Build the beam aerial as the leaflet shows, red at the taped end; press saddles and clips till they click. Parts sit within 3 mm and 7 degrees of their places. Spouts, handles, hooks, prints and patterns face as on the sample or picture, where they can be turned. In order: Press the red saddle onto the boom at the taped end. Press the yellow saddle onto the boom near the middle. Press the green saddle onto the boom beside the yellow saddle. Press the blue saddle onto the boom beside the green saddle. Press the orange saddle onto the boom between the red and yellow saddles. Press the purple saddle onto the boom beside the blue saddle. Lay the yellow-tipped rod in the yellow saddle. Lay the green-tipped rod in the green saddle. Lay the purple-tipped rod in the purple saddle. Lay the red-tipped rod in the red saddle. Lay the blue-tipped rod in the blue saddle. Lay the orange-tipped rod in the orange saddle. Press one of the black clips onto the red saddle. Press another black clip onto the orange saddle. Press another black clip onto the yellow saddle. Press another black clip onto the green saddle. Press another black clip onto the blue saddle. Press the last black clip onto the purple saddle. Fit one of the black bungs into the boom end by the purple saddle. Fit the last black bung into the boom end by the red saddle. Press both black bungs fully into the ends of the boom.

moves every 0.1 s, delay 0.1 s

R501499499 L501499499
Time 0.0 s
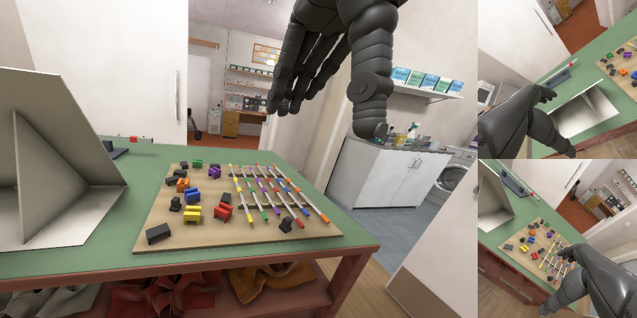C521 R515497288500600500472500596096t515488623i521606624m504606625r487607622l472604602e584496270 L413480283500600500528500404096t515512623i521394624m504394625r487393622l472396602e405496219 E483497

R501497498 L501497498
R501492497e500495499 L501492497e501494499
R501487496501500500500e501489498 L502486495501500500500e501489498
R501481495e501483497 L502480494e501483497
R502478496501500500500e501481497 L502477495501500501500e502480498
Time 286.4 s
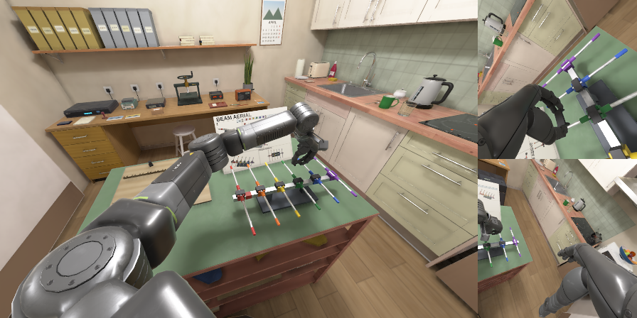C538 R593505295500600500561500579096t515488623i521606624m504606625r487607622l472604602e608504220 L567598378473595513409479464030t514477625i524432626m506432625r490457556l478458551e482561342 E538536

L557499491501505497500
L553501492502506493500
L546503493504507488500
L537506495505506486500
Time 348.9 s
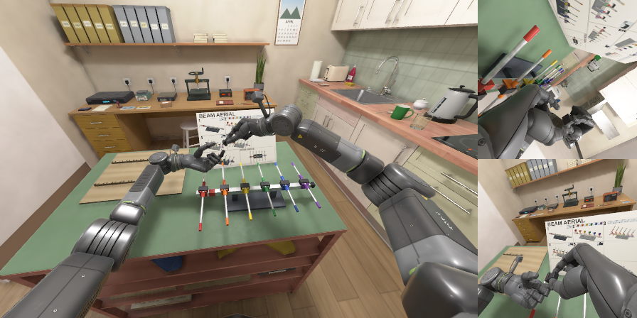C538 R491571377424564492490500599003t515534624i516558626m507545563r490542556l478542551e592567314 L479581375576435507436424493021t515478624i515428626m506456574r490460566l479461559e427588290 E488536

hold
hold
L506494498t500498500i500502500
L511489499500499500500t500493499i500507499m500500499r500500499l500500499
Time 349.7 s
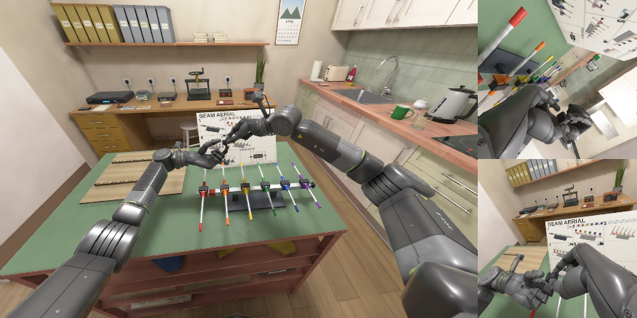C538 R491571377424564492490500599003t515534624i516558626m507545563r490542556l478542551e592567314 L485576376576436508436424493017t515476625i515431625m506457574r490460566l478461560e428589290 E488536

Rt502512497i503486495r500501500 L501498499t500493500i500505500
L500498499i500505500
Lt500494500i500505500
Lt500499500i500505500
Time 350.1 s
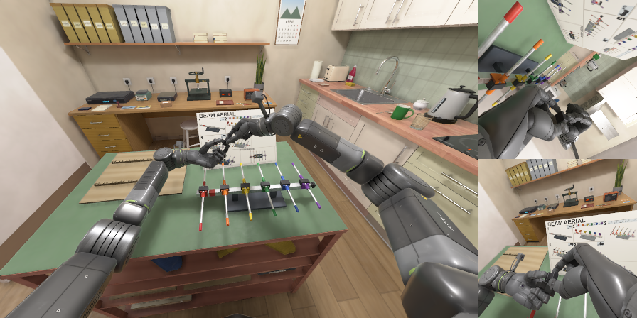C538 R491571377424564492490500599003t515534624i517558626m507545563r490543556l478542551e592567314 L485576376576436508436424493008t515470625i515436626m506457575r490460566l478461560e429589290 E488536

Li500506500
Lt501493498i501505498m500500499r500500499l500500499
Lt501486496i501509497m500500497r500500497l501500497
Lt502482494i502512495
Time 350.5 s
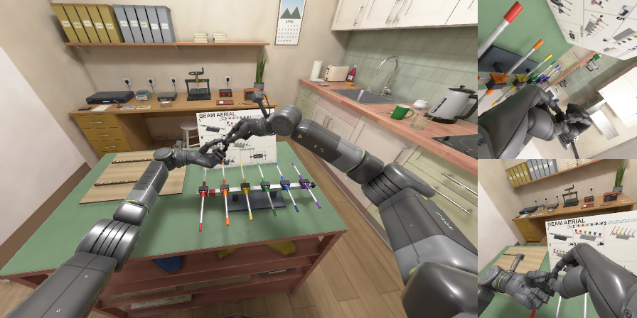C538 R491571377424564492490500599003t516534624i517558626m507545563r490543556l478542551e592567314 L485576376576436508436424493006t515469624i515438625m507456573r490460564l479461558e429589290 E488536

Li502513495m500500497r500500497l501499497
Lt502485495i503514495m500500497r500500497
Lm500500497r500500497l500500498
Rt501506498i500493497 Lt501486496m500500497r500500497l500500498
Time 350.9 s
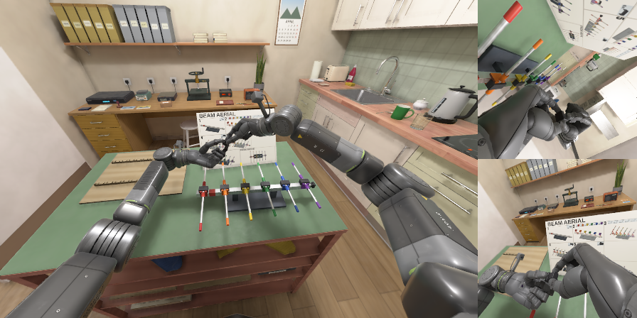C538 R491571377424564492490500599003t515534624i517558626m507545563r490543556l478542551e592567314 L485576376576436508436424493005t515468624i516438625m507456570r490460561l479460555e429589290 E488536

Rt501500500i500499500
R500498498t500499500i500501500 Lt502486496i501515495m500500497r500499497l500499498
Rt500499500i500502500
Rt500498500i500502500 Lm500500497r500499498l500499498
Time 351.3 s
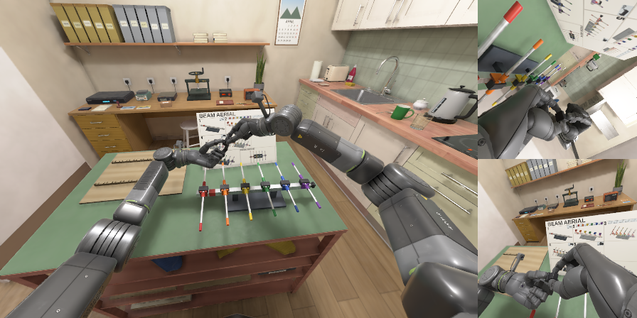C538 R491571377424564492490500599006t515532625i517560626m507545563r490543556l478542551e592567314 L485576376576436508436424493006t515468624i515438625m507456566r490459558l478459553e429589290 E488536

Rt500497500i500502500
Rt500492500i499508500m500499504r500499502l501498502 Lm500499497r500499498l500499498
Rt500494500i499508500m500498507r500498506l500499502
Rm500498507r500499505l500498505
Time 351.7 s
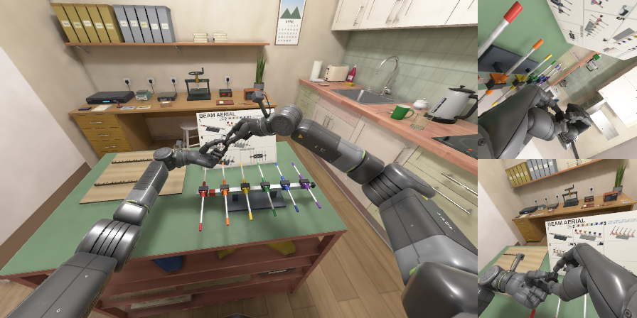C538 R491571377424564492490500599016t515525625i516568626m507543568r490541560l478541553e592567314 L485576376576436508436424493006t515468624i515438625m507455563r490458556l478458551e429589290 E488536

Ri499502499m500500506r500499503 Lr499499500
Rm499501505r500500502
Rm500500502r500500502l501500502 L499499498
R500498499m500500502r500500502
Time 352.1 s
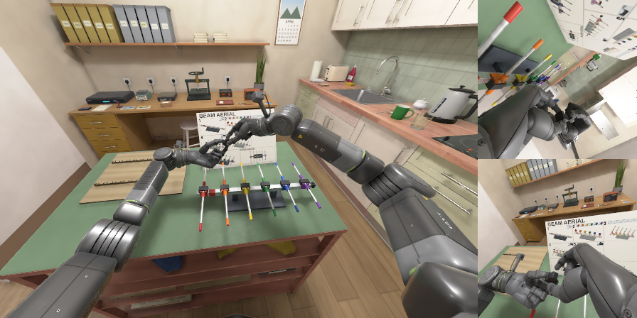C538 R491571377424564492490500599017t515524625i515569625m506543573r490541563l478539557e592567314 L485576376576436508436424493006t515468624i515438625m507455563r490457556l478458551e429589290 E488536

R501497499r500500502l501500502 L497501498
R503495499r500500502l500500502 L496502498
R505494499 L493504498
R507492499r500499501 L492505497
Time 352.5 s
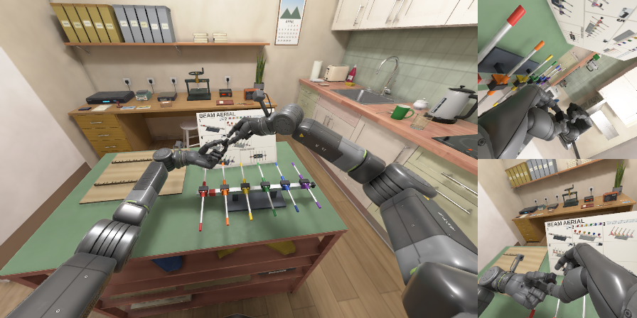C538 R493569377424564492490500599017t515524625i515569625m507543574r490541565l478539559e593566313 L483577376576436508436424493006t515468624i515438625m507455563r490457556l478458551e428589290 E488536

R506494498501500499500t500506500i500496500r500499501 L489506495500500502500
R502499496502499496500 L487506492500500504500
R497506492503498493500t500505500i500496500 L481507488499500508500
R493512487504497489500t500505500i500496500 L473510482499500512500
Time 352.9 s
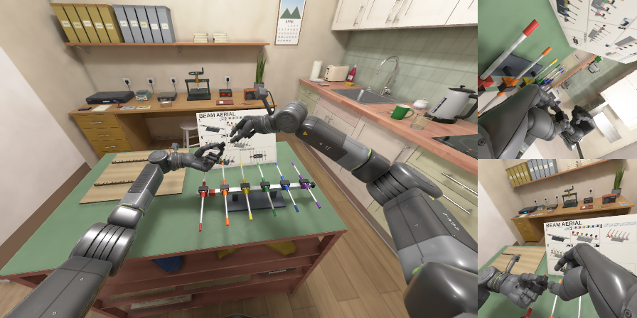C538 R494570376427568493488498599010t515530625i515566625m507543574r490540566l478539559e593565313 L479580373579440508440420493006t515468624i515438625m507455563r490457556l478458551e424591287 E488536

R491516483505495485500t500504500i500496500 L464513477498500515500
R490519481506494482500t500505500i500496500 L459516473498500518500
R490522480507494481500t500505500i500496500 L457518471498500520500
R490523480507493481500t500505500i500496500 L456519470498500521500e457497476
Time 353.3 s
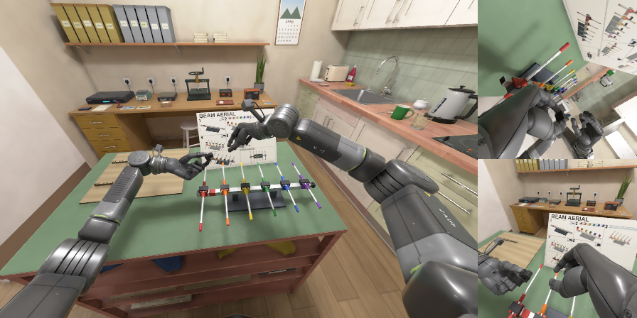C538 R491579369447584495479493598001t515536625i516560625m507543574r490540566l478539559e591564315 L463589363592464511464407496006t515468624i515438625m507455563r490457556l478458551e409594279 E488536

R490523480506493481500t500505500i501495500 L459523471498501521500e461494477
R490524480505493481500t500505500i501495500 L463528473498501521500
R490524481505493481500t500505500i501495500 L472535477498501520500
R491524482504492481500i500495500 L482539483498500517500
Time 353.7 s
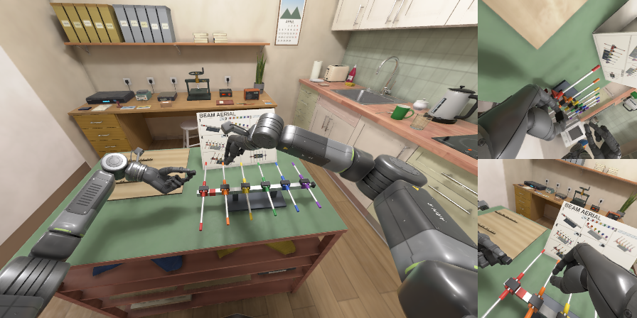C538 R489588363467595497470493595000t515541625i517555626m507543574r490540566l478539559e586562318 L451600354599488511488401499006t515468624i515438625m507455563r490457556l478458551e395593270 E488536

R492525483504492481500t500501499 L491540489499500513500
R493524485503493481500t501506498i501494498m500500499r500500499 L497534494
R494522487502494484500t500508498i501494498m500500497r500500497l501500498 L501526497
R496519491502495487500t500507498i501496498 L502518498
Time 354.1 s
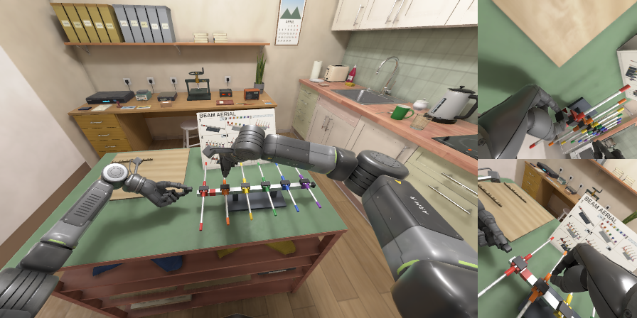C538 R486599356494600499458498591000t515542625i516553626m507543572r490540564l479539558e578561321 L448615351599499511499400500006t515468624i515438625m507455563r490457556l478458551e394596266 E488536

R497516493501496491500m500500497r500500497l500500497 L503510499
R499512495m500500497r500501498
R500508497t501504498r500501498l500501498 L502501500
R501505498
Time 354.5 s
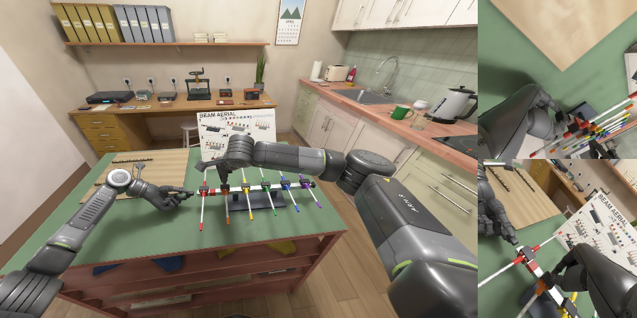C538 R486604355500600500456500590000t515543624i517554626m507544569r490541562l478540556e576562321 L449618351599499511499400500006t515468624i515438625m507455563r490457556l478458551e395597266 E488536

Rm500500499 L501499499
Rt500504499
Ri500496499
hold
Ri501496499
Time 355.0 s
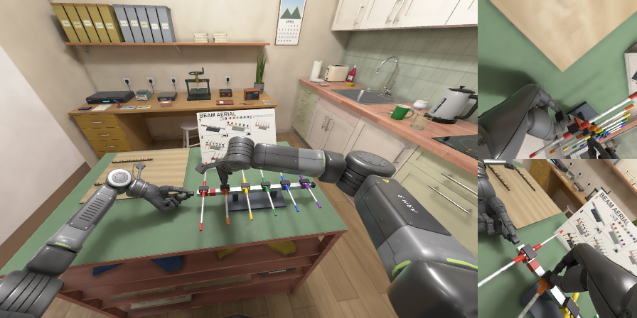C538 R486605355500600500456500590000t515543624i517554626m507544568r490541561l479540555e575562321 L449618351599499511499400500006t515468624i515438625m507455563r490457556l478458551e395597266 E488536

hold
hold
R501499500 L501499500
R502499500 L502499500
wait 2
Ri500496499
hold
R501500499 Lt501484495i503516494
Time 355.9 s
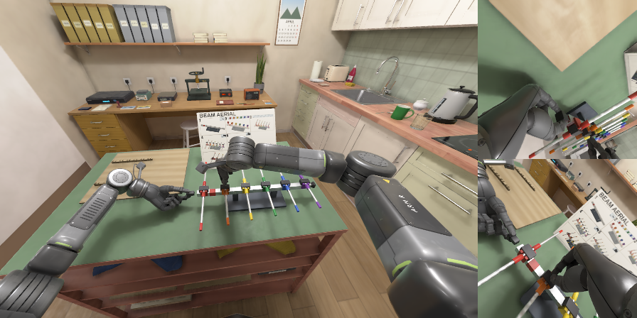C538 R486605355500600500456500590000t515543624i516554626m507544568r490541561l479540555e576562321 L449618351599499511499400500006t515468624i515438625m507455563r490457556l478458551e395597266 E488536

R502502499t500503498 L502499499500502501500t501483495i503517494
R503504498 L504499499500504501500
R502505498 L506499500500505501500
R501505499i501497499 L505499499499504501500
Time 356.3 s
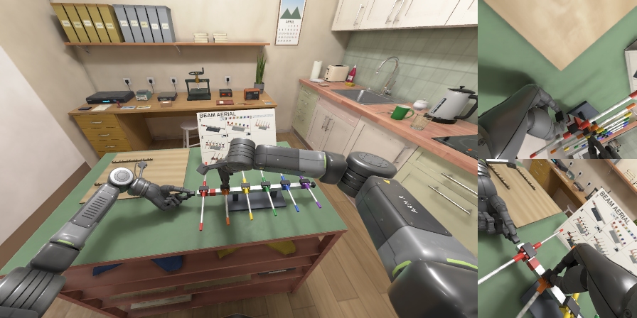C538 R487607355500600500456500590000t515542624i516553626m507544568r490541561l479540555e576563321 L450618351600500506500400500006t515468624i516438625m507455563r490457556l478458551e397596268 E488536

R501504499
R501505499 L502499499500501500500
R501507498 L502499499
R500509498 L503499500
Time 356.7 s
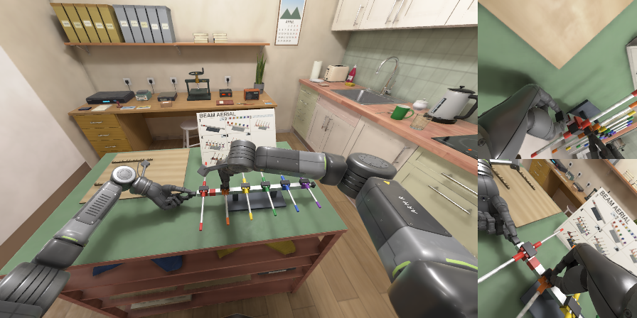C538 R487607356499600501456499590000t515541624i517552625m507544568r490541561l479540555e577564321 L451618351600500505500400500006t515468624i516438625m507455563r490457556l478458551e397596269 E488536

Rt501507498i501496498 L503499500
Rt502514496i502490496r500501499 L504500500
Rt502519493i503485493m500501498r500501498l500500498 L503499500
Rm500500497r500500497 L504499500
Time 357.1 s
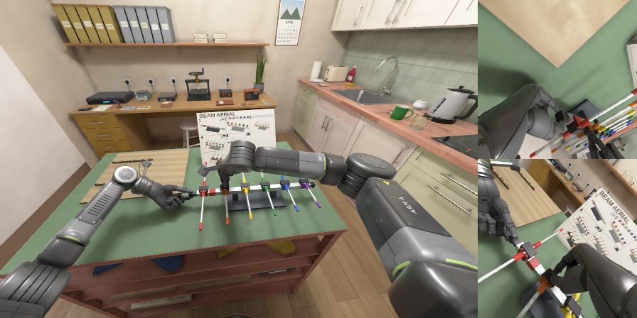C538 R486607355499600501456499590000t513544624i523549624m507544567r490542560l478541554e576564322 L452618352600500505500400500006t515468624i516438625m507455563r490457556l478458551e398596270 E488536

Rm500500497r499501497l500501498 L505499501
Ri496492496m500500497l500501498 L506499501
R502506501t504509497i496496498m500501498r500501498
Ri497495498m500501498r500501498
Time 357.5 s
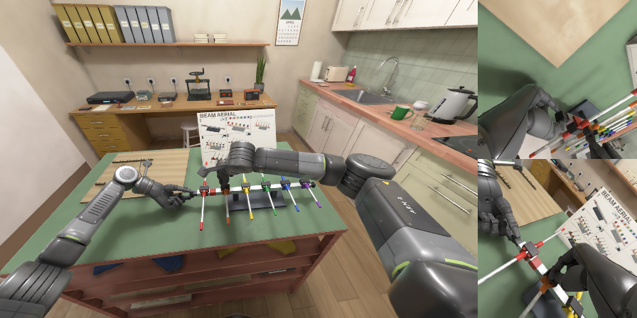C538 R486608355500600500455499589000t511552620i520544622m507545564r490542557l478542552e577564321 L453618352600500505500400500006t515468624i516438625m507455563r490457556l478458551e398596270 E488536

Ri499493497l500500499
hold
hold
L502499499
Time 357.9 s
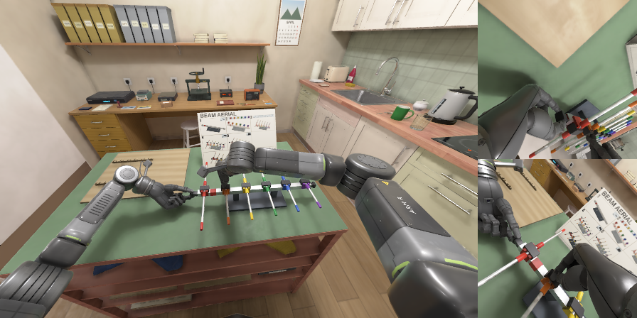C538 R486608355499600500455499589000t508552620i518542621m506546564r490543556l478542551e577564321 L453618352600500505500400500006t515468624i516438625m507455563r490457556l478458551e399596270 E488536

L500499499
L497499498
L495499499
L494499499
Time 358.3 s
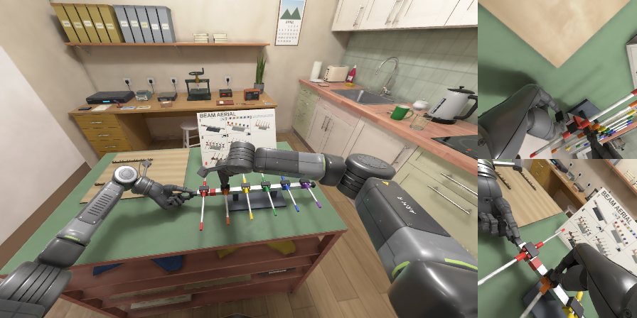C538 R486608355499600501455499589000t508553620i518542621m506546564r490543556l478542551e576564321 L451618351600500505500400500006t515468624i516438625m507455563r490457556l478458551e398596270 E488536

L496499499
L498499499
hold
hold
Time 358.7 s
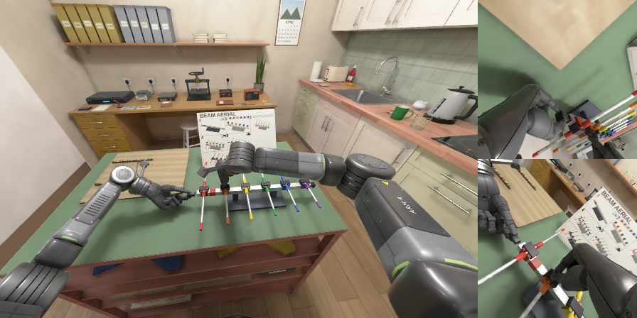C538 R486608355499600501455499589000t508553620i519542621m506546564r490543556l478542551e576564321 L450618351600500505500400500006t515468624i516438625m507455563r490457556l478458551e397596269 E488536

hold
L503499501
L504500502500499500500
L504500501
L503500500t503483494
L503499500
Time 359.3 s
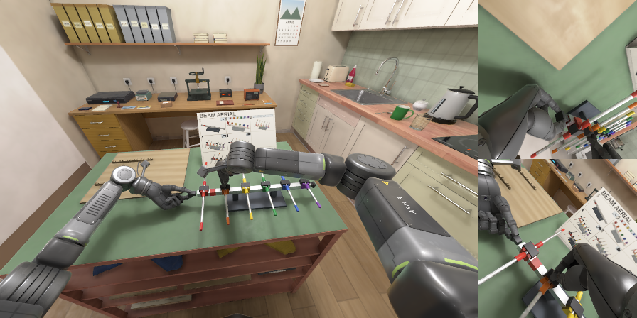C538 R486608355499600501455499589000t508553620i519542621m506546564r490543556l478542551e576564321 L451618352600500506500400500006t515468624i516438625m507455563r490457556l478458551e398596270 E488536

L504499500
L504499500
L505499500
L505499500
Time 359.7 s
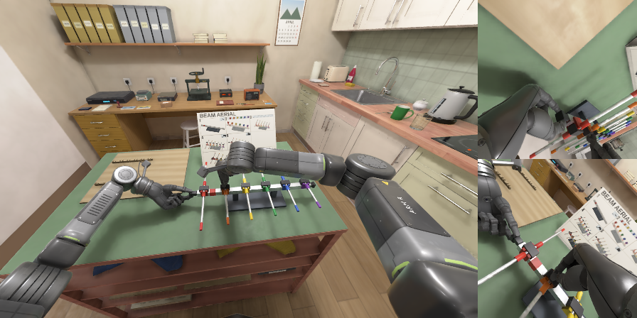C538 R486608355499600501455499589000t508553620i519542621m506546564r490543556l478542551e576564321 L452618352600500506500400500006t516468624i516438625m507455563r490457556l478458551e398596270 E488536

L505499500
L505499500
L505499500
L505499500
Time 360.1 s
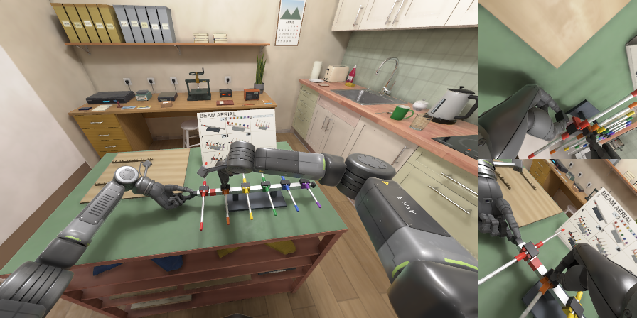C538 R486608355500600501455499590000t508553620i519542621m506546564r490543556l478542551e577564321 L453618352600500506500400500006t516468624i516438625m507455563r490457556l478458551e399596270 E488536

hold
hold
L506498500t502476491i504524490
L507498500t503473489i505527488
L508498500
